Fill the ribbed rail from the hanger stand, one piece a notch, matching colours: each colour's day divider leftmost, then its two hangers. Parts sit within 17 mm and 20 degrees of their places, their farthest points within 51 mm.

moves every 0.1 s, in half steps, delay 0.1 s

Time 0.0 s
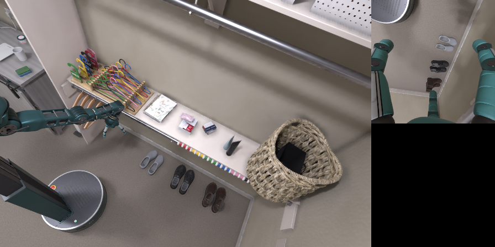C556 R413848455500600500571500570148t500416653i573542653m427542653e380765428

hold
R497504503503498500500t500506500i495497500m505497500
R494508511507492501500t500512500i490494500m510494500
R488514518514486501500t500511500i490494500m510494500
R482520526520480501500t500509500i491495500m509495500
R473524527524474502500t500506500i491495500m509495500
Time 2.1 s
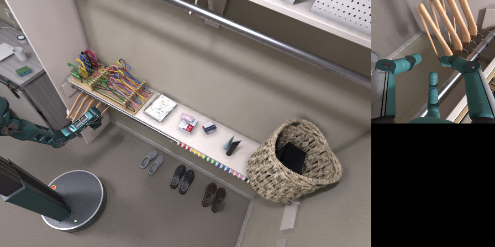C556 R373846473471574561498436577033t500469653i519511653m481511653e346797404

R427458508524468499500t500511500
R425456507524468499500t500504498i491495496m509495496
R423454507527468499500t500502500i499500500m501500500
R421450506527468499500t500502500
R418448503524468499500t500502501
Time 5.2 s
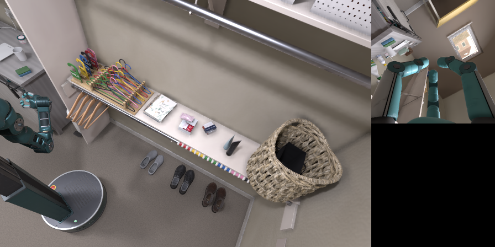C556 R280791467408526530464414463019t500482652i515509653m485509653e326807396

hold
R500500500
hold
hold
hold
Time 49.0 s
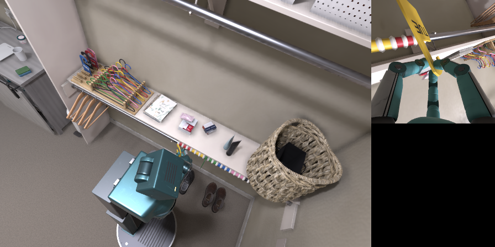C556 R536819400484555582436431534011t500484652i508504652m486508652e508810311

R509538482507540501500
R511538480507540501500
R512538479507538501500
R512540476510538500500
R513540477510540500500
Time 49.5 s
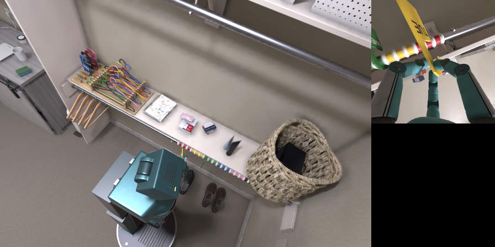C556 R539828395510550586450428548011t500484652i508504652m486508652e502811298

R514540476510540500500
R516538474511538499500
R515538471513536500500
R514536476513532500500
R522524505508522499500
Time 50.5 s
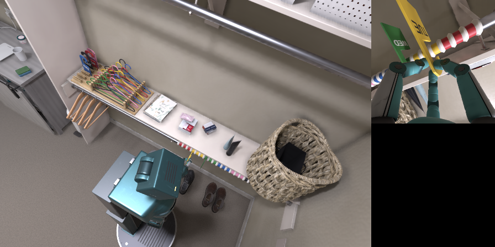C556 R551841397547538579472421554011t500484652i508504652m486508653e502811297

R521498535
R520498536
R520502536
R518504535
R516508531
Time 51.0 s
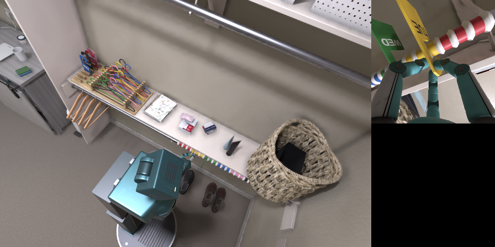C556 R557841407548538579473421555011t500484652i508504652m486508653e505811308

R513510526
R509516518
R507520513
R505522507
R502518501
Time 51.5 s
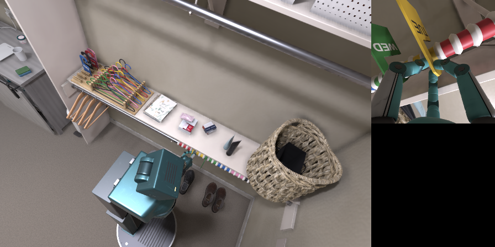C556 R560845414548538579473421555011t500484652i508504652m486508653e507810314

R500512500
hold
hold
hold
Rt500493500i506503500m497502500
Rt500490500m496503500
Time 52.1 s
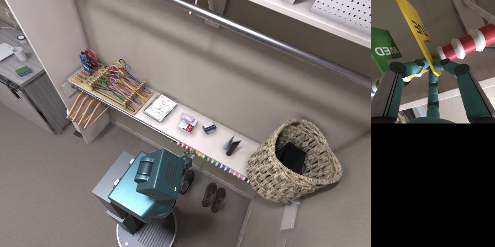C556 R560847414548538579473421555011t500484652i508504652m486508653e507810315

Rt500491499i506503500m494503500
Rt500497499i506503499m497502500
Rt500503500i505503500m501500500
Rt500505501
Ri502501501
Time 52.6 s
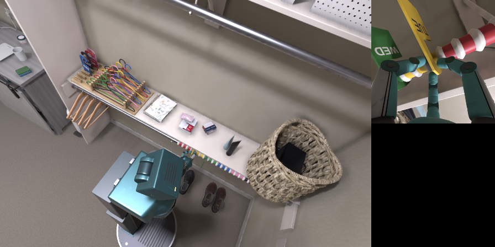C556 R560847414548538579473421555026t500476651i515509651m481511652e507810315

hold
Rt500501500i500500501
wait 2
R494496482
R485492465
R470486438
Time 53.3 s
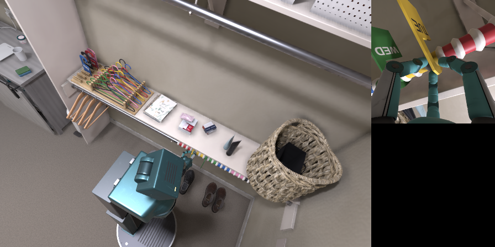C556 R560847414548538579473421555023t500480652i517510653m483510652e507810314

R462480423502500501500
R464472430507506508500
R474466453513514513500
R483464476516522518500
R489464491518524522500
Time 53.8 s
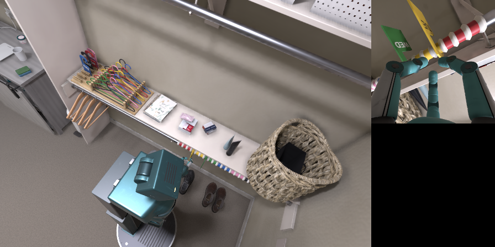C556 R552841397550537578479417552023t500480652i517510653m483510652e502811298

R491462498518524525500
R491462495518524525500
R491460495518524525500
R491460495520524523500
R491460495520524523500
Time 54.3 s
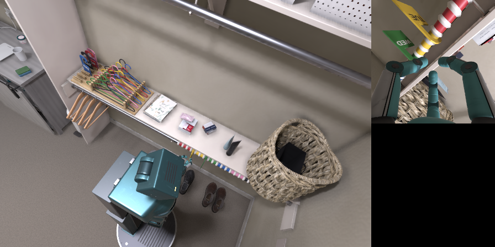C556 R549831395558537572508409540023t500480652i517510653m483510652e502811298

R491462495518524525500
R493460497518524525500
R494460498518524525500
R494460498518524525500
R496462499518524525500
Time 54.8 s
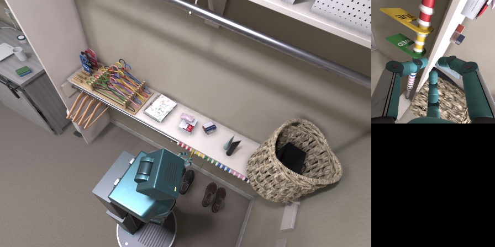C556 R547821393565539565535408519023t500480652i517510653m483510652e503811302

R496462502518524525500
R497462503520524526500
R498462506520522526500
R497464507518522525500
R497464513518524525500
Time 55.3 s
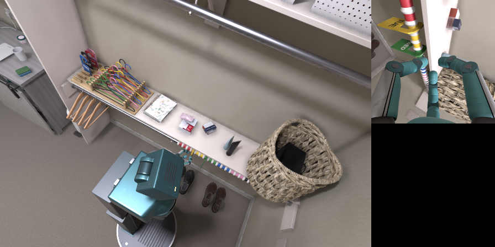C556 R546811394568545558558418495023t500480652i517510653m483510652e505811308

R499468517518524525500
R499470520517524524500
R499472520514520521500
R499478517512516517500
R498484512508510512500
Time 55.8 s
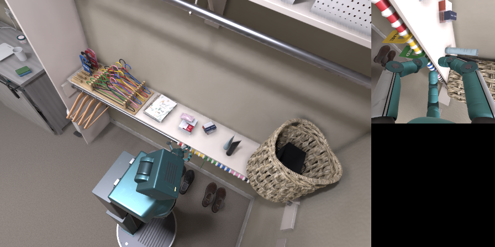C556 R546803398569551550570435470023t500480652i517510653m483510652e507809319

R499492504
R500496500502502501500
R500500500
hold
hold
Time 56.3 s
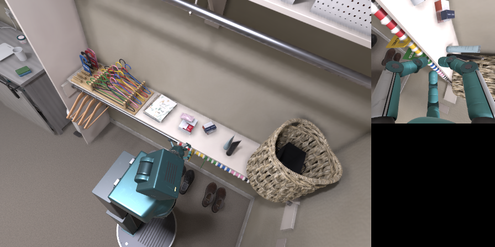C556 R546801399569553549572440464023t500480652i517510653m483510652e508808322

B497500500
B493500500
B488500499
B483500499
B477500499
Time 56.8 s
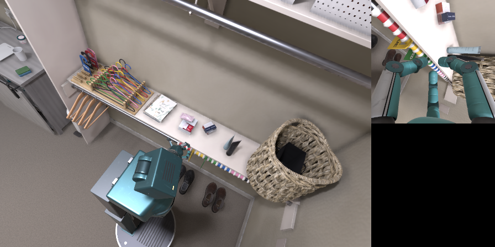C556 R543801400569553549572440464023t500480652i517510653m483510652e506808323

B472500499
B468500498
B464500498
B459500497
B454500497
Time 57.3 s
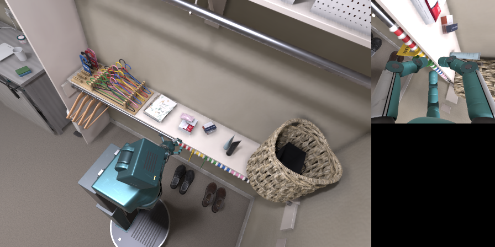C556 R530801408569553549571440464023t500480652i517510653m483510652e493808329

B450500497
B446500497
B442500497
B438500497
B435500496
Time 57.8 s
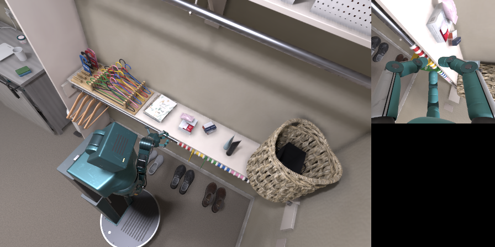C556 R506801420570553548571440463023t500480652i517510653m483510652e470808342

B433500496
B431500496
B428500496
B426501495
B424501496
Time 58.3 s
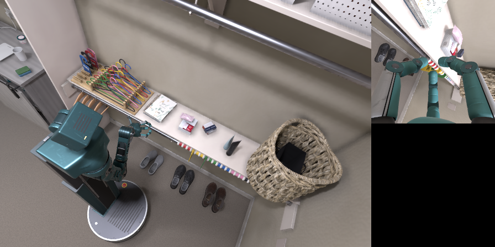C556 R476801436570553547571440462023t500480652i517510653m483510652e439808358

B423500497
B422500498
B422500496
B421501495
B421500496
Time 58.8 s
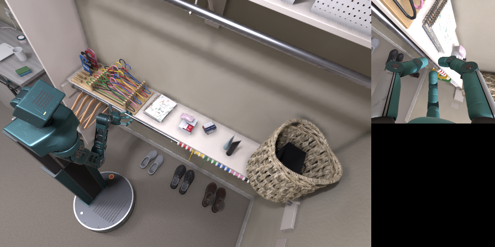C556 R442801456571553546570440461023t500480652i517510653m483510652e405808378

B421500497
B421500497
B423501495
B425501495
B426500497
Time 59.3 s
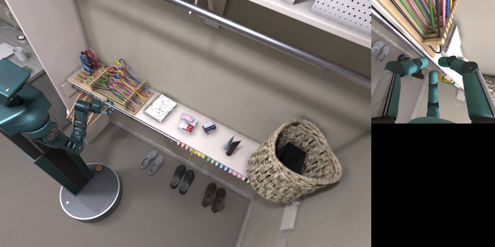C556 R412801473572553545569440460023t500480652i517510653m483510652e370808398

B428500498
B431500497
B434500496
B436500496
B439500496
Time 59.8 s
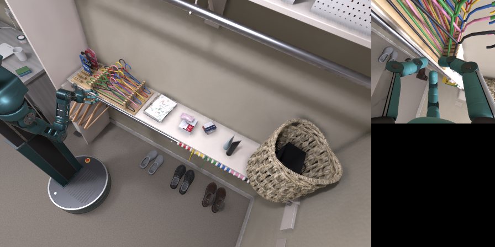C556 R379801493572553544569440460023t500480652i517510653m483510652e338808417

B442501496
B446500497
B451500498
B455500499
B459500498
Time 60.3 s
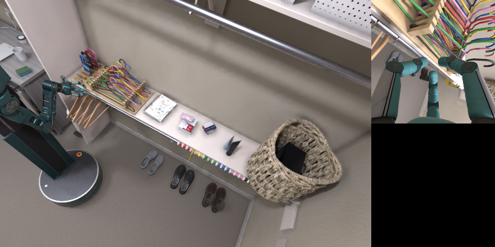C556 R355801507573553543568440459023t500480652i517510653m483510652e314808432

B463500498
B468500498
B473500498
B478500499
B483500499
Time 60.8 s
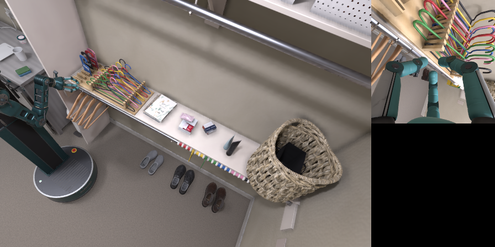C556 R342801516573553543568440458023t500480652i517510653m483510652e298808441

B488500499
B494500500
hold
hold
R504496511502504504500
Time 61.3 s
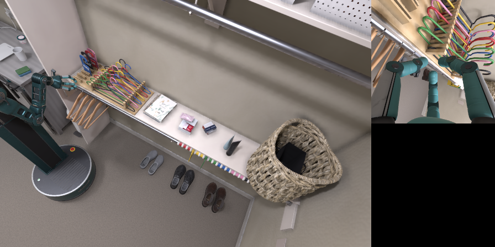C556 R338801518573553543568440458023t500480652i517510653m483510652e294808444

R506492528504508508500
R507484549506514515500
R508476563508520522500
R509468572510524526500
R509464574509524528500
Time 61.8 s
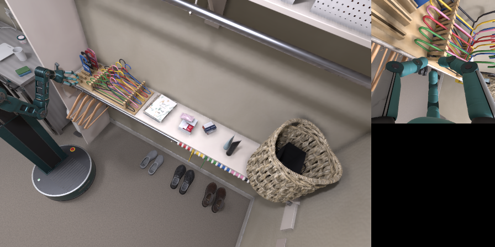C556 R340798527572559538569448449023t500480652i517510653m483510652e297805455

R509458572509524528500
R508452570506524528500
R506450566505524529500
R505446563505524529500
R505444558502522530500
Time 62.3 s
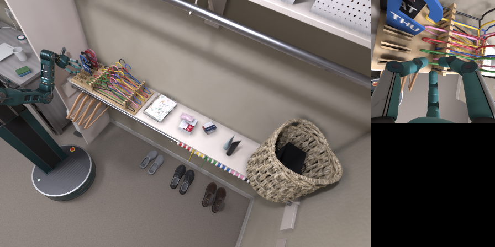C556 R342786546560576525565471430023t500480652i517510653m483510652e304790477

R506440553500522528500
R505440551499522530500
R503442551499522530500
R504446552499522530500
R503450554499522530500
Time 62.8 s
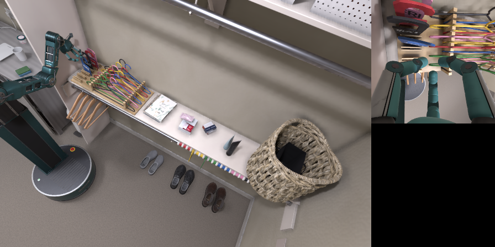C556 R342772560542590513555486418023t500480652i517510653m483510652e312768494

R503454554501520531500
R500460554501520531500
R498474547500520528500
R494490539500516523500
R494514523500510513500
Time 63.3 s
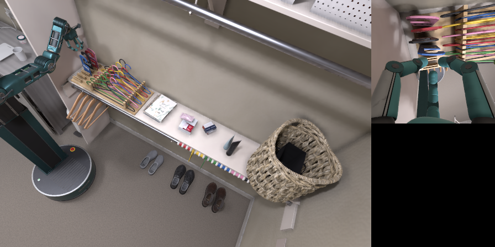C556 R342762573519598506541498409023t500480652i517510653m483510652e317743502

R497528510
R499524502502500501500
R500508500
hold
hold
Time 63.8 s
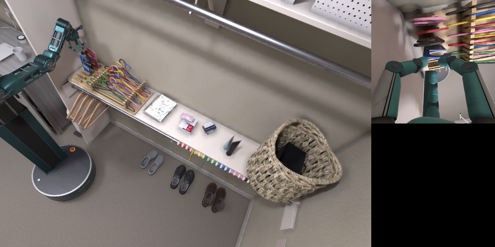C556 R341766576515599506538500408023t500480652i517510653m483510652e318741502

Rm503498500
hold
hold
hold
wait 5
R497518500
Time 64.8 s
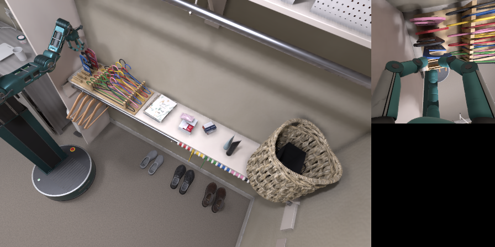C556 R341766575515599506538500408021t500480652i517510653m486508652e318742502

R495538503
R493556505498500499500
R495560503
R496556502
R496544502
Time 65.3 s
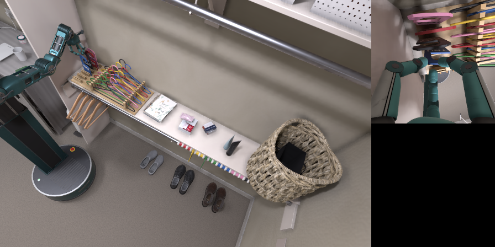C556 R340776576515599505538499408021t500480652i517510653m486508652e316748501

R499530502
R499520502
hold
R498504499
hold
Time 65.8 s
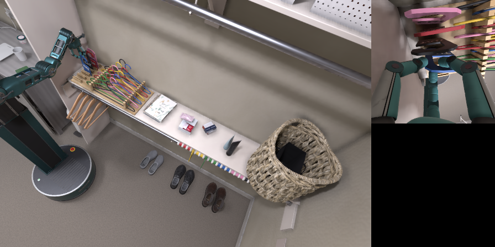C556 R339784577515599505538499408021t500480652i517510653m486508652e316752500

hold
Rt500508500i494497500m507496499
Rt500509500
Rt500508500i494496500m507496499
Rt500507500i494496499m507496498
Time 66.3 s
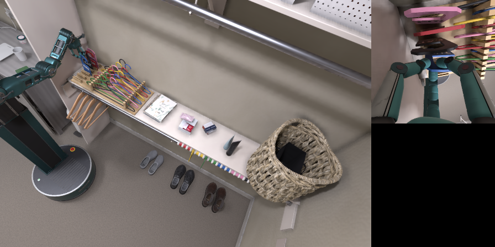C556 R339784576515599505538499408011t500486653i513508653m490506652e316752500

Rt500508499i493496499m508495498
Rt500510498i493496499m509495497
Rt500509497i492495498m510494496
R500502500t500508495i491495496m513493493
Rt500506494i492496495
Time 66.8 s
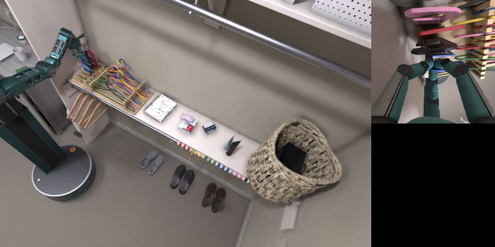C556 R339784576515599505538499408004t500491654i509505654m489506654e316752500

hold
hold
hold
R497484497501502498500
R492464494503502500500
R482442481t500496502i502501499
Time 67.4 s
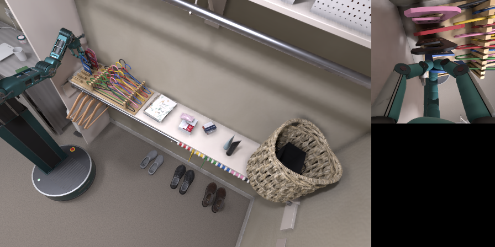C556 R339784576515599505538499408003t500492651i508504653m489506654e315752500

R472432465t500495504i503502499
R469436447507496501500t500493504i505503499
R471450433515494504500t500496503i503502499
R483472419523492506500t500501500i500500499
R492486411529488508500t500507497i495497500m512493493
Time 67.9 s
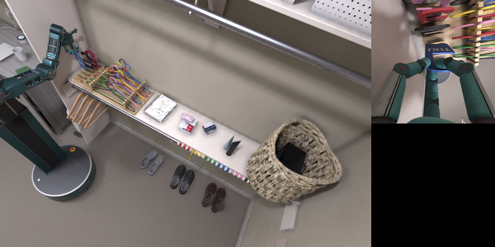C556 R333768567515598512539506408010t500485655i513507652m491505653e315758498

R495494401532486511500
R492496391531484512500
R485500385528484513500
R479502383524484512500
R473512386520484511500
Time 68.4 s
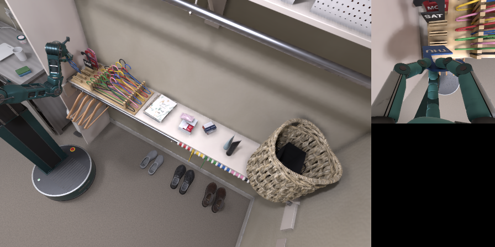C556 R330766545505592538548531418009t500486655i512507654m491505653e322779481

R473524393514484508500
R471542408508482506500
R472552423503482503500
R476548447501484498500
R482536468500488497500
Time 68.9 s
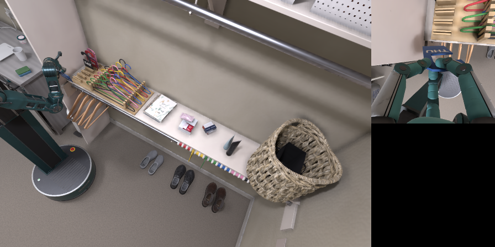C556 R323773517492586551557546432009t500486655i512507654m491505653e323794461

R491520485
hold
hold
hold
R500500500
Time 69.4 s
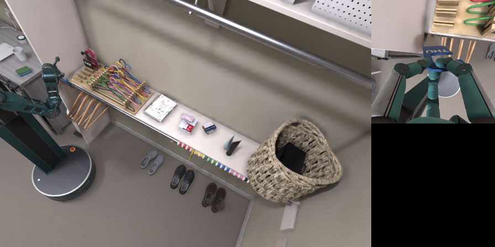C556 R320778512491586550561545435009t500486655i512507654m491505653e320798456

B502500500
B505500500
B510500500
B514500500
B519500500
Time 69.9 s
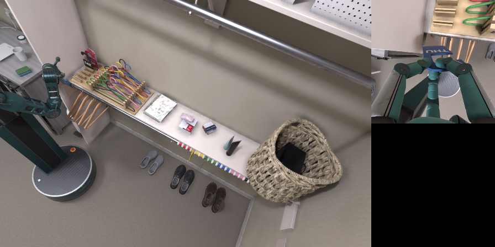C556 R321778512491586550561545435009t500486655i512507654m491505653e321798455

B523500500
B527500500
B530500500
R501500498 B535500500
B539500500
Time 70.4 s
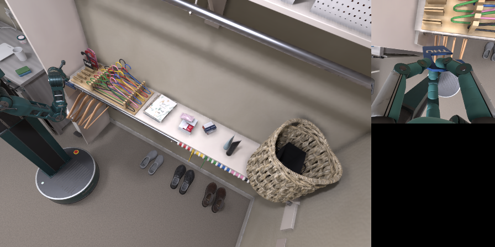C556 R331778506491586550561545435009t500486655i512507654m491505653e332798448

B543500500
B545500500
B549500500
B552500500
B556500500
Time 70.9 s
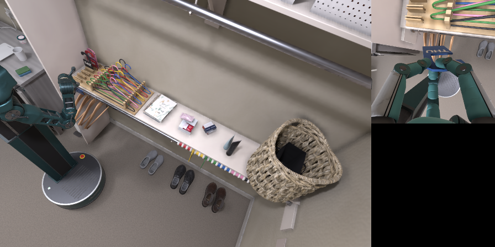C556 R351778493491586550561545435009t500486655i512507654m491505653e350798436

B559500500
B562500500
B564500501
B567500501
B570500500
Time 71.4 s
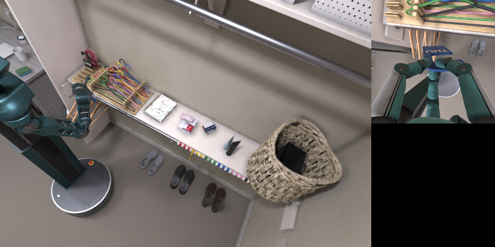C556 R377778476491586550561545435009t500486655i512507654m491505653e376798420

B571500500
B573500500
B575500501
B576500500
B577500500
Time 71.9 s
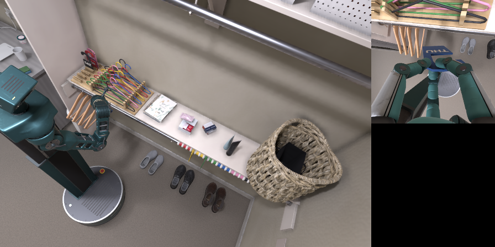C556 R408778456491586550561545435009t500486655i512507654m491505653e408798400

B578500500
B579500501
B580500500
B580500500
B580500500
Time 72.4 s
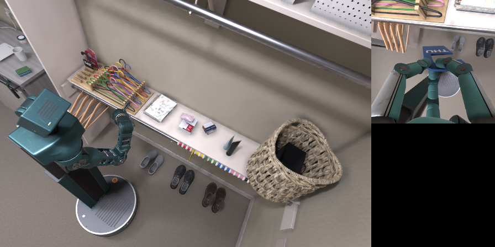C556 R438778437490586550561545435009t500486655i512507654m491505653e442798378

B580500501
B579500500
B579500500
B578500500
B578500501
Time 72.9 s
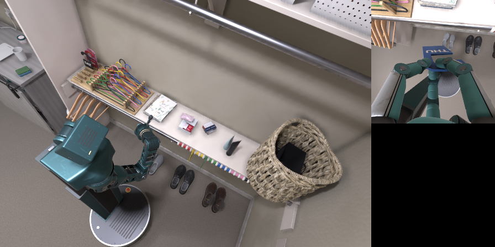C556 R477778412490586550561545435009t500486655i512507654m491505653e476798356

B576500501
B575500500
B573500500
B571500500
B568500500
